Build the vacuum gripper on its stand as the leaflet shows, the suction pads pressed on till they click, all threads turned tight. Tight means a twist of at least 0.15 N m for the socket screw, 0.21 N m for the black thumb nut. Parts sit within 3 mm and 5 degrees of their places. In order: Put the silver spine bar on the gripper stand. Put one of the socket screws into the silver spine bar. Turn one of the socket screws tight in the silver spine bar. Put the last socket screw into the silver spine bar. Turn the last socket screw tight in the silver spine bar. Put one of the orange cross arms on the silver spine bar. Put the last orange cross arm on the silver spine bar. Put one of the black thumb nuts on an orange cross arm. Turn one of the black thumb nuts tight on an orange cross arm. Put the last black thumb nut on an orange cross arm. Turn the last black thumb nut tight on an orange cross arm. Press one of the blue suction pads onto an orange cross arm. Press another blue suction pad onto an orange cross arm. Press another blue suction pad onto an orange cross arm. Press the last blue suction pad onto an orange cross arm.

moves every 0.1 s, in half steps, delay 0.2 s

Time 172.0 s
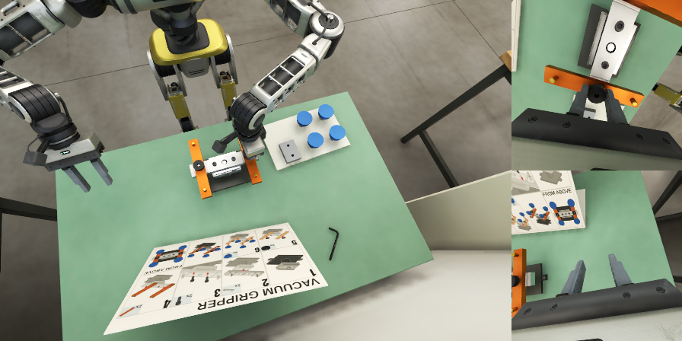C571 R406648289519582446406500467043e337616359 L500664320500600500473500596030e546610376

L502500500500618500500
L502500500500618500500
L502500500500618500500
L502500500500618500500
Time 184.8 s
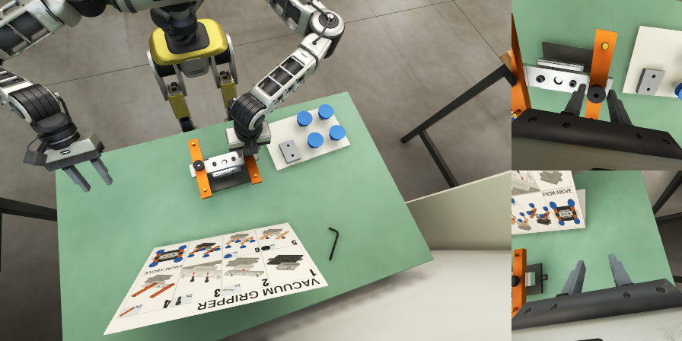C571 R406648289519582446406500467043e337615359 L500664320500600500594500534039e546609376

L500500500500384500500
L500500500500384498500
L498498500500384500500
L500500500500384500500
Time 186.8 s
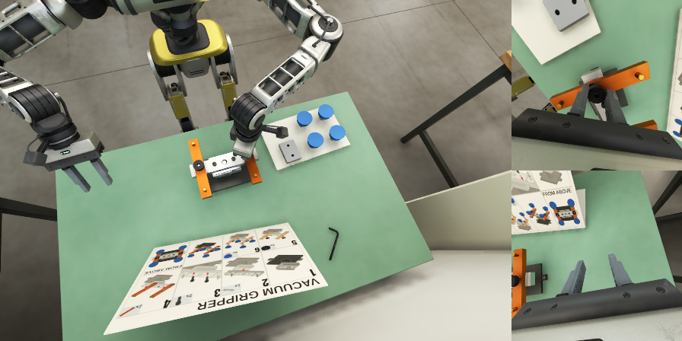C571 R406648289519582446406500467043e337616358 L500665320500600499469499405029e546612376

L502500502500594498500
L502500502500614500500
L502500502500618500500
L502500502500620498500
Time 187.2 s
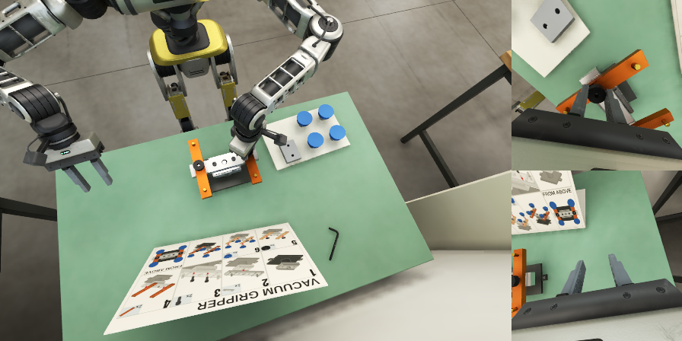C571 R406648289519582446406500467043e337616358 L500665320500600500438500421029e546612376

L502500502500620498500
L502500502500618498500
L502500502500618500500
L502500502498620500500
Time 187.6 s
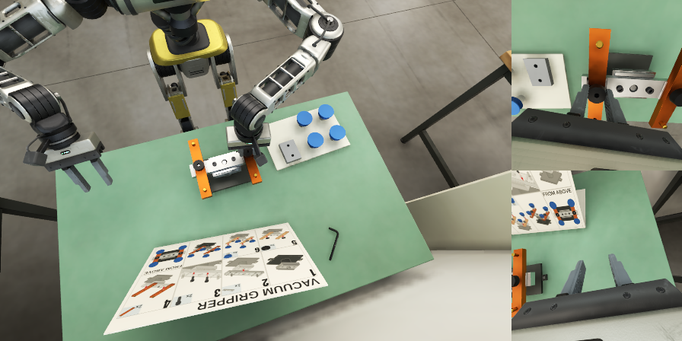C571 R406648289519582446406500467043e337616358 L500665320499600500400499498029e546611376

L502500502498620500500
L502500502500620498500
L500500502498620498500
L500500502498618500500
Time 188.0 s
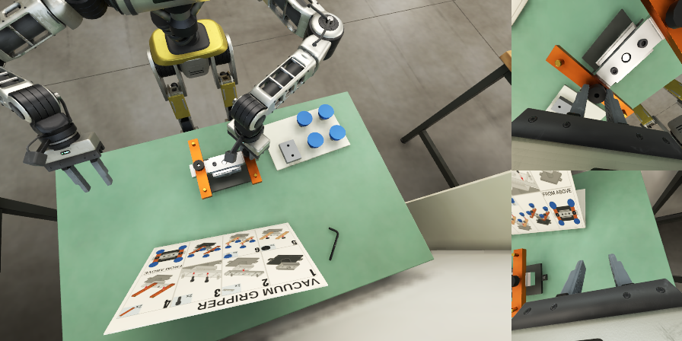C571 R406648289519582446406500467043e337616358 L500665320499600500435499576029e546611376

L502500502500618500500e500492500
L502500502500620500500
L500500502500620500500
L500500502500620500500
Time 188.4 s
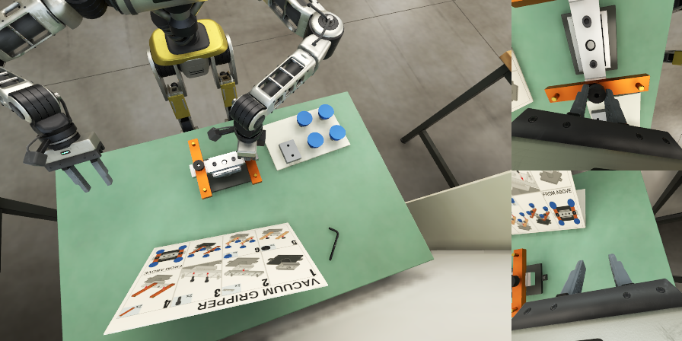C571 R406648289519582446406500467043e337616359 L500665320500600500518500598029e546610376

L500500502500620500500
L502500502500618500500
L502500502500618500500
L502500502500620500500
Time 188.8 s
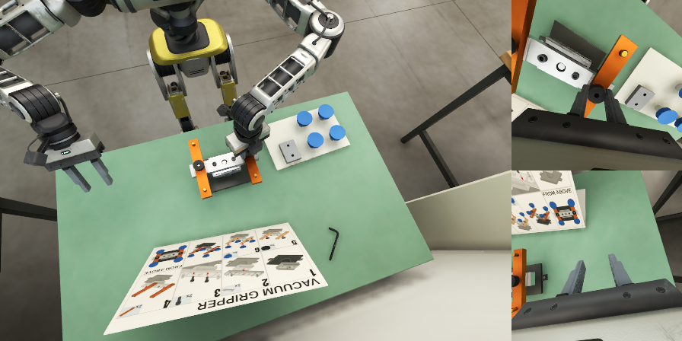C571 R406648289519582446406500467043e337615359 L500665320500600500588500548029e546609376

L500500502500612500500
L500500502500570500500
hold
hold
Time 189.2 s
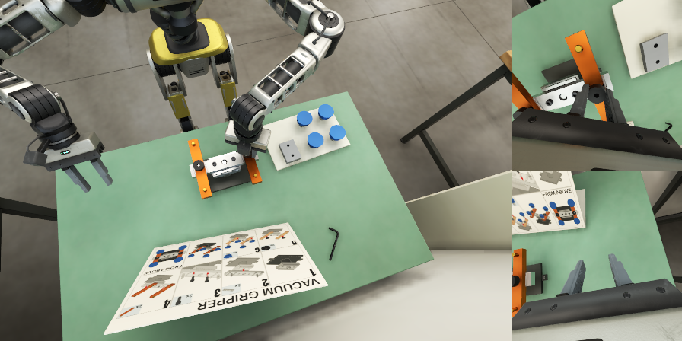C571 R406648289519582446406500467043e337615359 L500665320500600500596500473029e546609376

hold
L502500502500500500510
L502500502500490500500
L500500500500450500500
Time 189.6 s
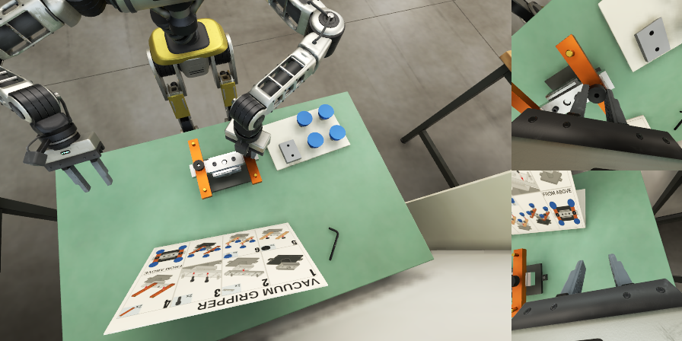C571 R406648289519582446406500467043e337615359 L500665320500600500589500455029e546609376

L500500500500408500500
L500500500500388500500
L500500500500384500500
L500500500500384500500
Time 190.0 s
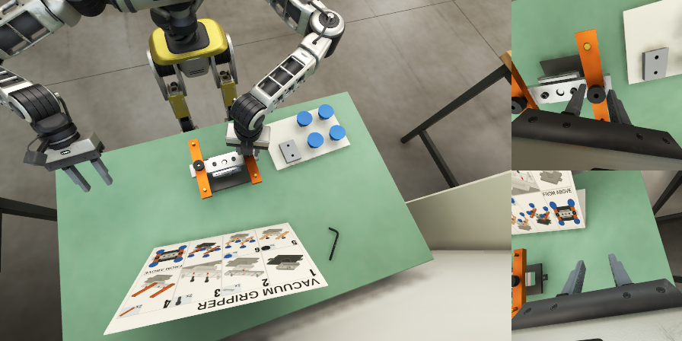C571 R406648289519582446406500467043e337615359 L500665320500600500600500490039e546609376

L500500500500384500500
L500500500500384500500
L500500500500384500500e500498500
L498500500500384500500
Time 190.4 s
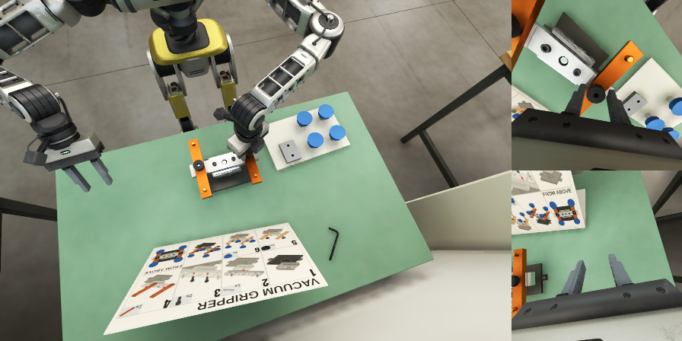C571 R406648289519582446406500467043e337615359 L500665320500600500562499578039e546610376

L500500500498384500500
L500500500498384500500
L500500500500384500500
L500500500500384500500
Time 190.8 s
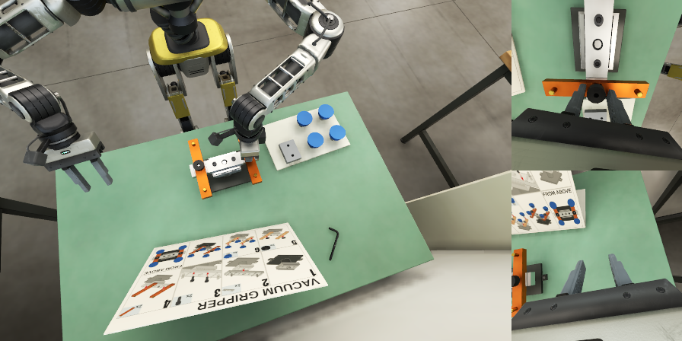C571 R406648289519582446406500467043e337615359 L500665320500600500479500598039e546610376

L500500500500384500500
L500500500500384500500e504498502
L500500500500384500500
L500500500500384500500
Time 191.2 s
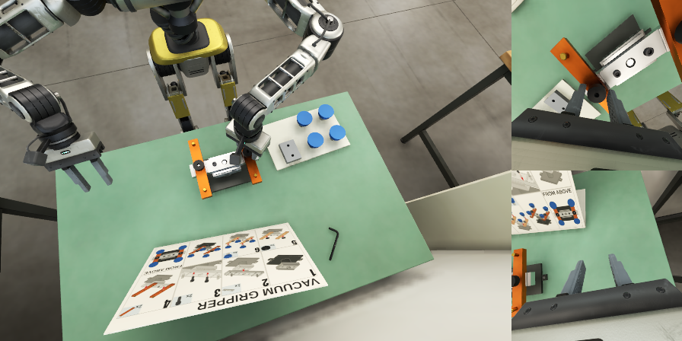C571 R406648289519582446406500467043e337615359 L500665320500600500417500556039e546611376

L500498500500384500500
L500500500500384500500
L500500500500384500500
L500500500500384500500
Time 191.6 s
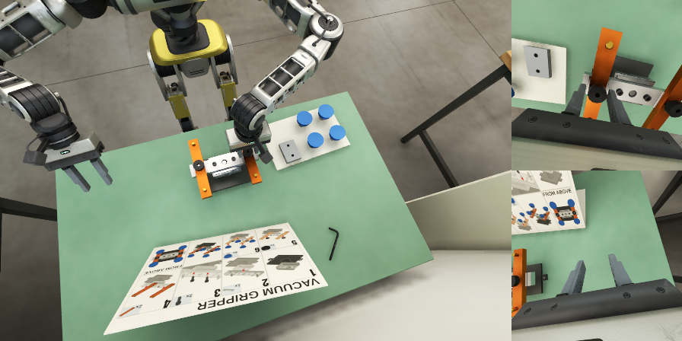C571 R406648289519582446406500467043e337616359 L500665320500600500408500461039e546611376

L500500500500392500461
L500500500500432500500
hold
hold
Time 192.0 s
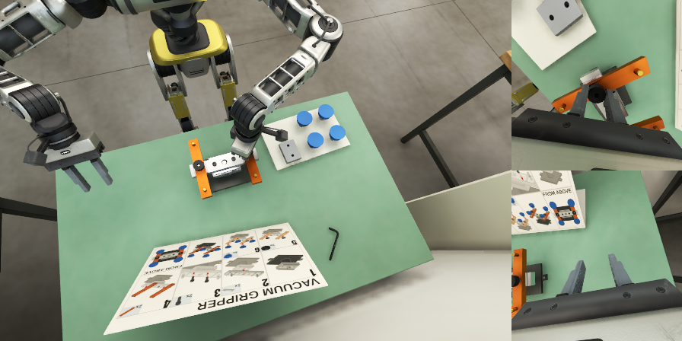C571 R406648289519582446406500467043e337616359 L500665320500600500465499406029e546612376

L502502502502508500500
L502502502500548500500
L502502502500594500500
L500502502500614498500
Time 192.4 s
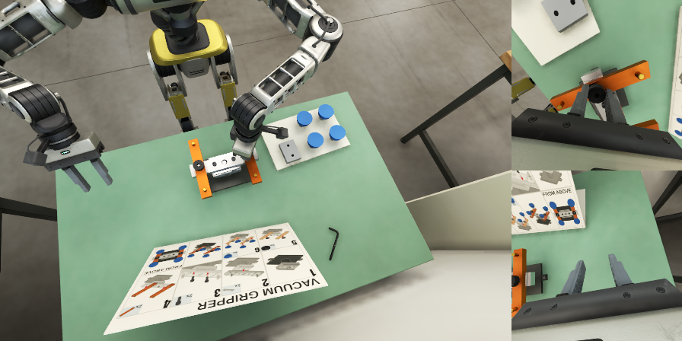C571 R406648289519582446406500467043e337616359 L500665320500600500463499407029e546612376

L502502502500618498500
L502502502500618500500
L502502502500618498500
L502502502500618498500
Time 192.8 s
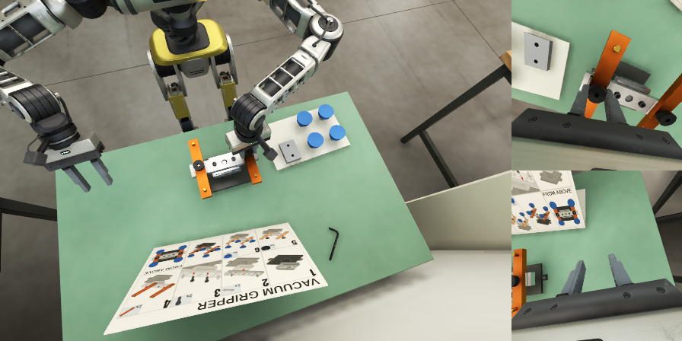C571 R406648289519582446406500467043e337616358 L500665320500600500410500456029e546612376

L502502502500620500500
L502502502500620500500
L502502502498618500500
L502502502498618500500
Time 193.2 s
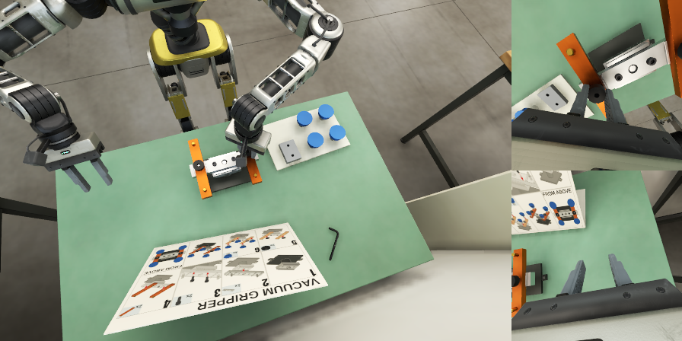C571 R406648289519582446406500467043e337616359 L500665320500600500414499551029e546611376

L502502502498618500500
L502502502500618500500
L502502502498618500500
L502502502498620500500
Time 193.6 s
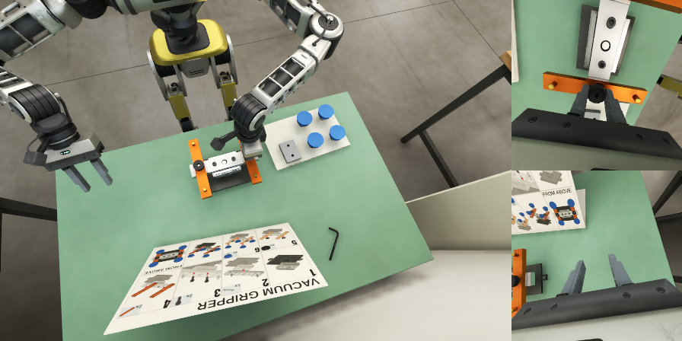C571 R406648289519582446406500467043e337616359 L500665320500600500485500599029e546611376

L502502502500620500500
L502502502500618500500e498490498
L502502502498618500500
L502502502498618500500
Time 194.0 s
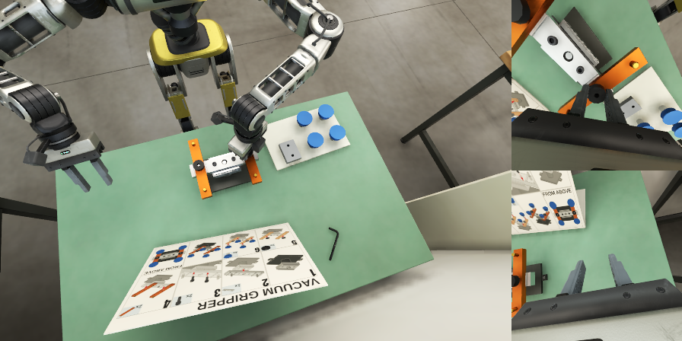C571 R406648289519582446406500467043e337616359 L500665320500600500568500574029e546610376

L502502502500618500500
L502502502500618500500
L502502502500612500500
L502502502500570500500
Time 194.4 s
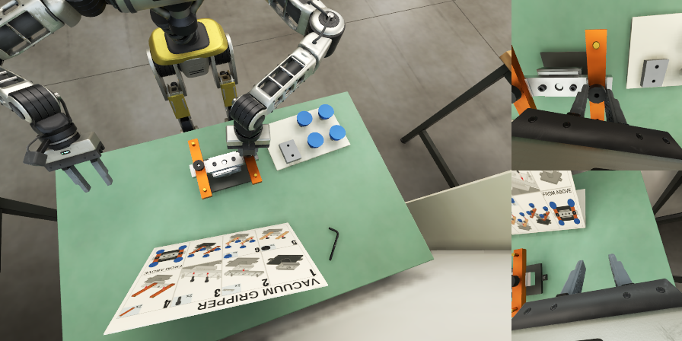C571 R406648289519582446406500467043e337615359 L500665320500600500600500495029e546609376

L502502502500526500500
hold
hold
L500500500
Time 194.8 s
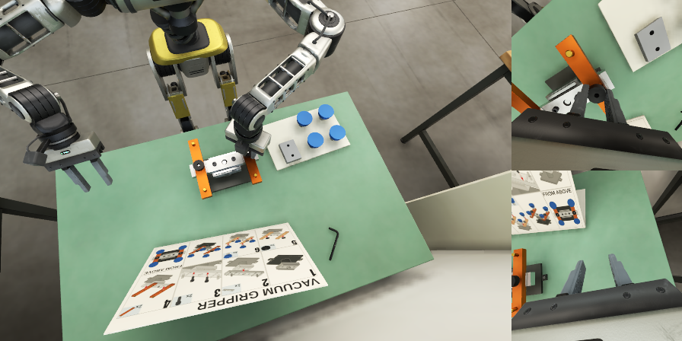C571 R406648289519582446406500467043e337615359 L500665320500600500589500454029e546609376

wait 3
L502500500500498500510
L502500502500490500500
L500502502500454500500
L500500500500416500500
L500500498500400500500
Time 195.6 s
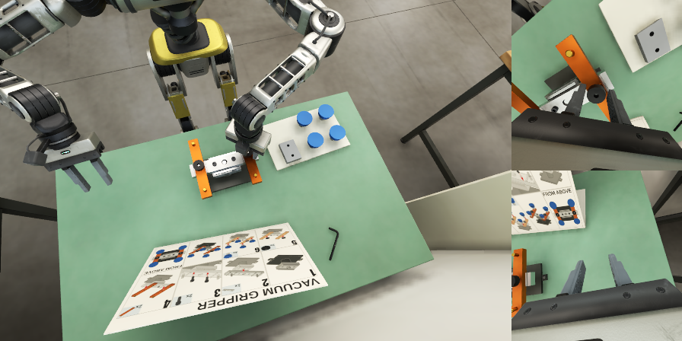C571 R406648289519582446406500467043e337615359 L500665320500600500590500457039e546609376

L500500500500398500500
L498500500500398500500
L500500500500398500500
L500500500500398500500
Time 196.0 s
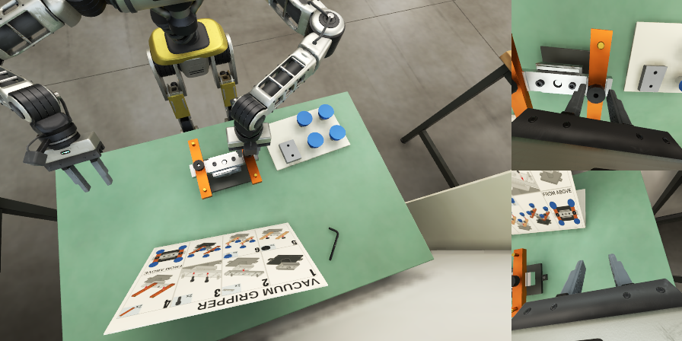C571 R406648289519582446406500467043e337615359 L501665320500600500599500516039e546609376

L500500500500396500500
L500500500500396500500
L500500500500398500500
L500500500500398500500
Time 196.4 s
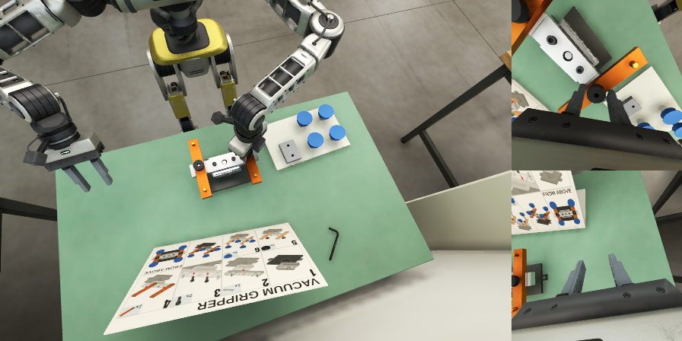C571 R406648289519582446406500467043e337615359 L500665320500600500551500586039e546610376

L500500500500398500500
L500500500500398500500
L500500500500404500500
L500500500500440500500
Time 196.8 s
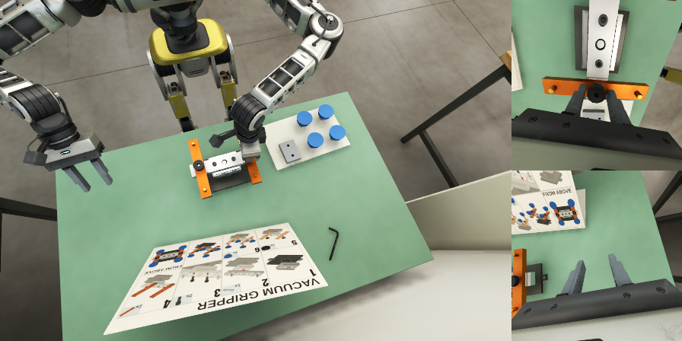C571 R406648289519582446406500467043e337615359 L500665320500600500476500597039e546611376

hold
hold
L500500500500500500461
hold
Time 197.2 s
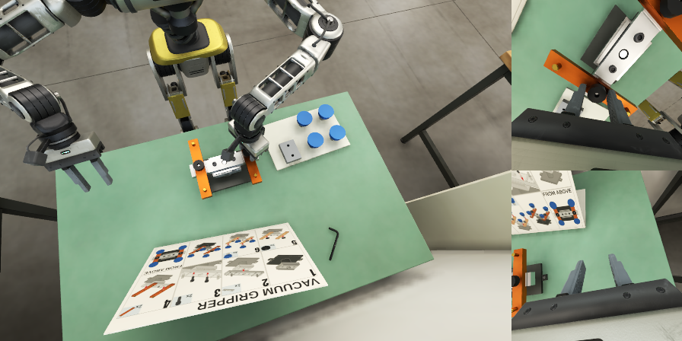C571 R406648289519582446406500467043e337615359 L500665320500600500435500576039e546611376

hold
hold
L500500500500508500500
L500500500500546500500
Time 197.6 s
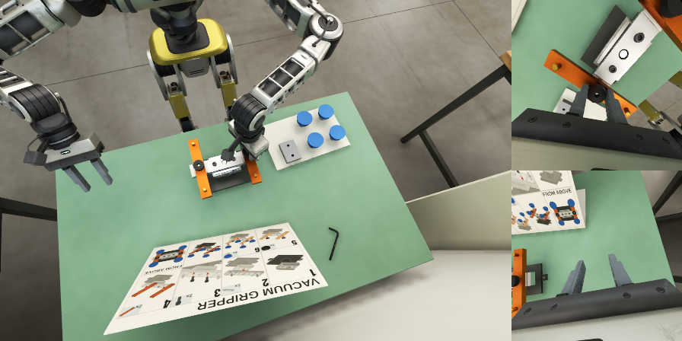C571 R406648289519582446406500467043e337615359 L500665320500600500435500576031e546611376

L500500500500588500500
L500500500500606500500
L500500500500604500500
L500500502500580500500
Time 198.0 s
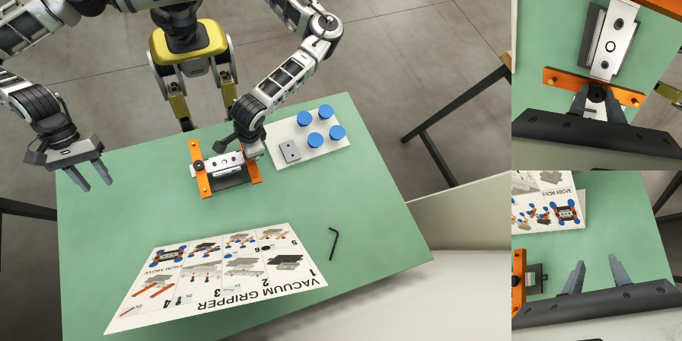C571 R406648289519582446406500467043e337615359 L500665320500600500474500597031e546611376

L500500502500554500500
L500500502500542500500
L500500502500540500500
L500500502500538500500
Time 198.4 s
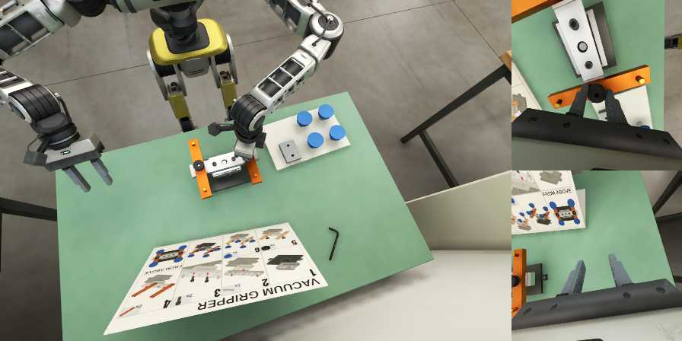C571 R406648289519582446406500467043e337615359 L500665320500600500524500597031e546610376

L500500502500538500500
L500500502500540500500
L500500502500540500500
L500500502500540500500
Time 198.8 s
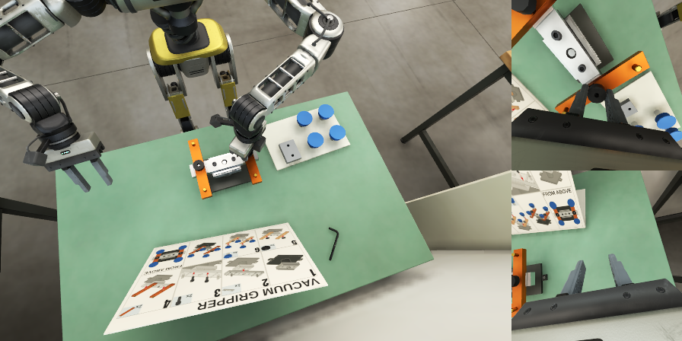C571 R406648289519582446406500467043e337615359 L500665320500600500555500584031e546610376

L500500502500540500500
L502500502500540500500
L502500502500540500500
L500500502500540500500
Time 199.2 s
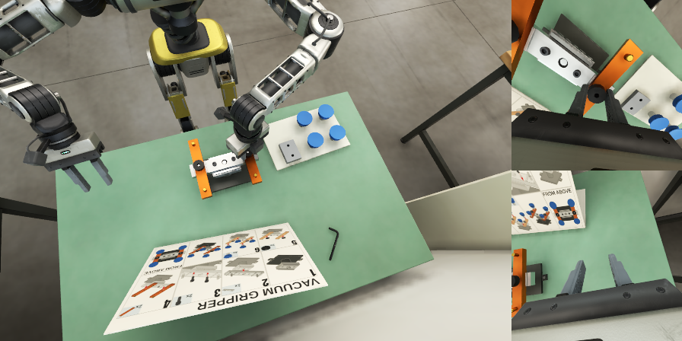C571 R406648289519582446406500467043e337615359 L500665320500600500574500567031e546610376

L502500502500540500500
L502500500500538500500
L502500500500540500500
L502500500500542500500
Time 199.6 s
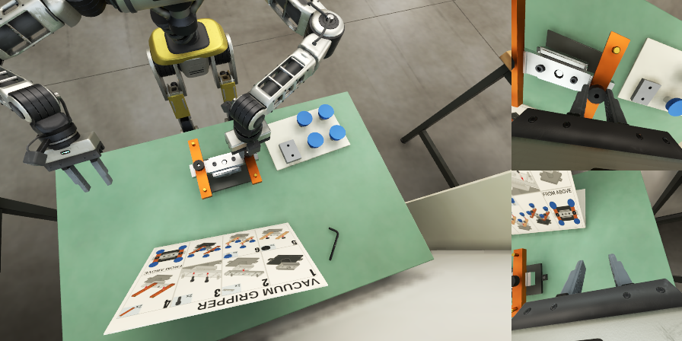C571 R406648289519582446406500467043e337615359 L500665320500600500592500540029e546610376

L502500500500540500500
L502500500500532500500
L500500500500486500500
L500500502500476500500
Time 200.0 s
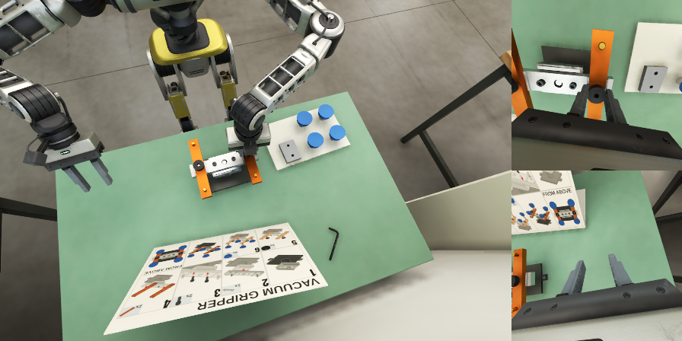C571 R406648289519582446406500467043e337615359 L500665320500600500599500514029e546610376

L500500500
hold
hold
L500500500500498500510
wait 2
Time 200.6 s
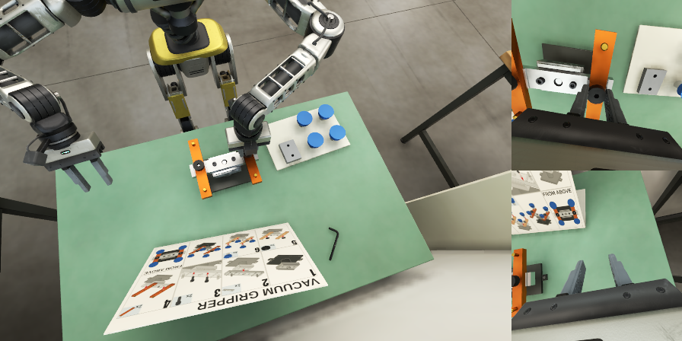C571 R406648289519582446406500467043e337615359 L500665320500600500598500521029e546610376

hold
L500488500500496500500
L502468500500494500500
L514460504496478500503
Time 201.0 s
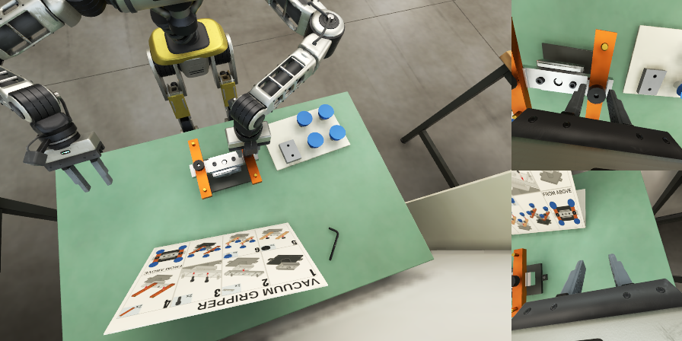C571 R406648289519582446406500467043e337615359 L500665320500600500598500522039e546610376

L537470511490448499500
L554482517484428498505
L556496519482420500500
L552504516482418502503
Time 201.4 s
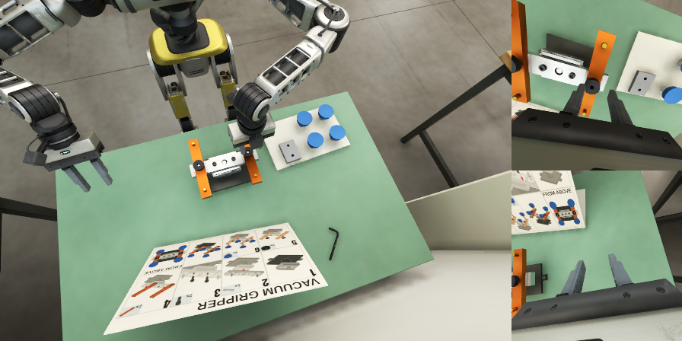C571 R406648289519582446406500467043e337615359 L504658321501600496591501541042e550607379

L551508514483418506500
L549508514481418508503
L547508514479418510500
L545508513478420513503
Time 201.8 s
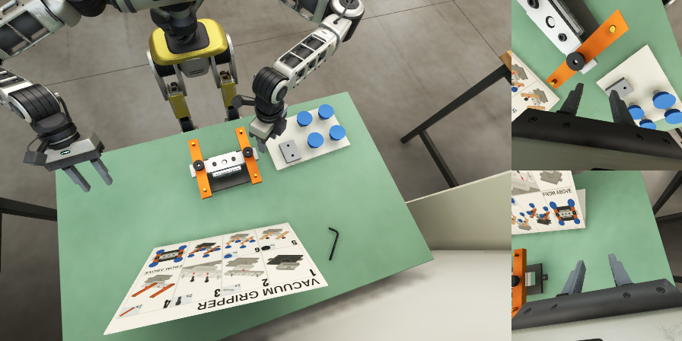C571 R406648289519582446406500467043e337615359 L516658325505599484550511586048e560607389

L545508513478420515500
L545510513478420517503
L543510513476422519500
L543510513473422521503
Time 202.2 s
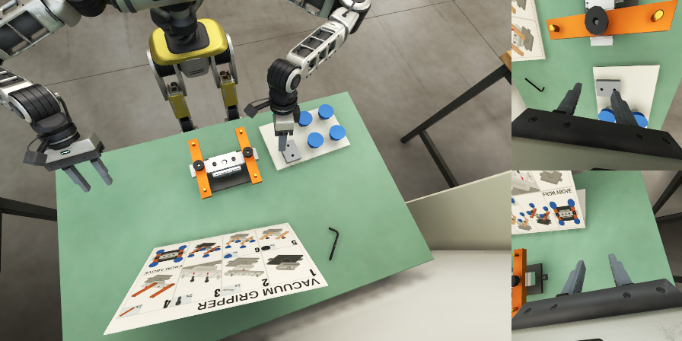C571 R406648289519582446406500467043e337615359 L526660328510596473490528595054e566610399

L545508513473422523500
L545508511473424527503
L545510513472426529500e516504552
L548510516472428531503
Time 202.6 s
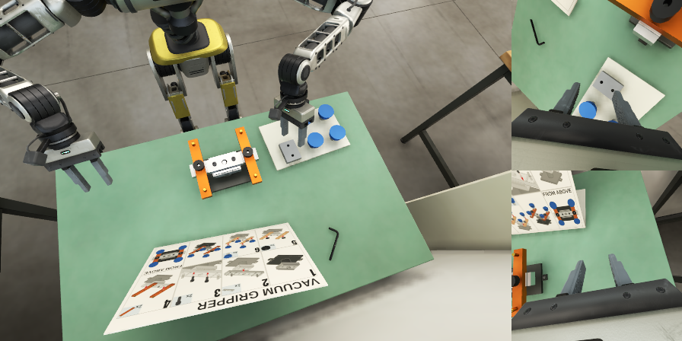C571 R406648289519582446406500467043e337615359 L536662331514591461435538565060e571614410

L550512516470428533500
L552514516470430535503
L554516517469432537500
L550518516474444531500
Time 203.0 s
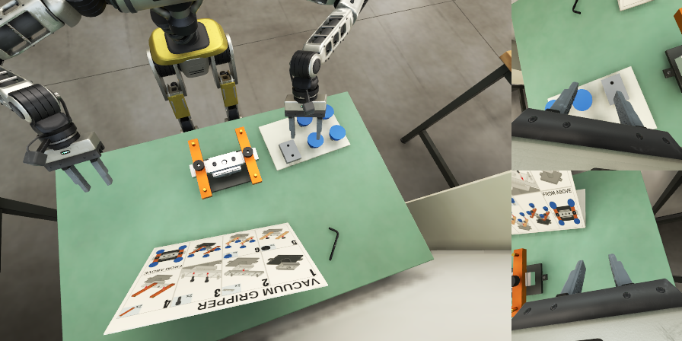C571 R406648289519582446406500467043e337615359 L547664334518585451404527511066e574615422

L539522513481462522500
L523518509488478513500
L510508503
hold
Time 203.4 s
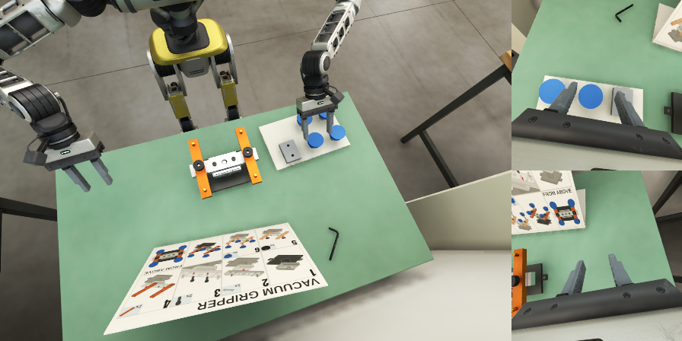C571 R406648289519582446406500467043e337615359 L557668337521580443405502468069e576616433

hold
hold
L500520498
L500540496502502500500
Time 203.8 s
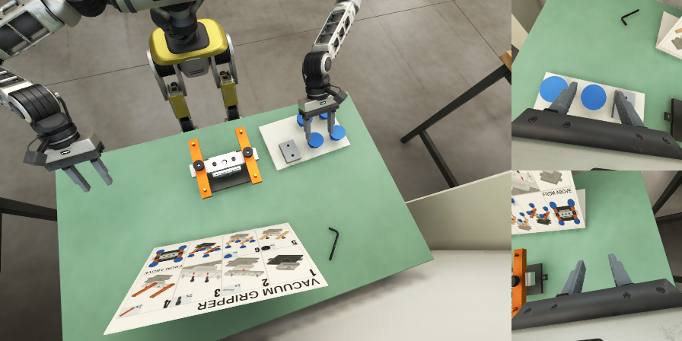C571 R406648289519582446406500467043e337615359 L559669338522579442406500465069e576616435

L500548498
L500542500
L500534500
L500524500
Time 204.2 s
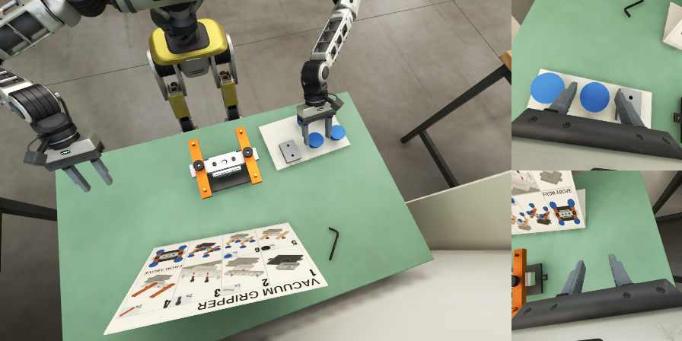C571 R406648289519582446406500467043e337615359 L559678337521579443406500465069e575618433

L500514500
hold
hold
L500500500500502500460
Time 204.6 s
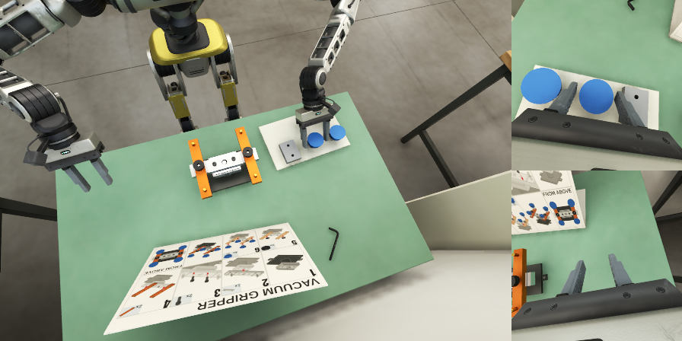C571 R406648289519582446406500467043e337615359 L559682337521579443406500465069e575620433

L500500500500502500460
L500500502500500500460
L500500502500498500490
L500500500500500500490
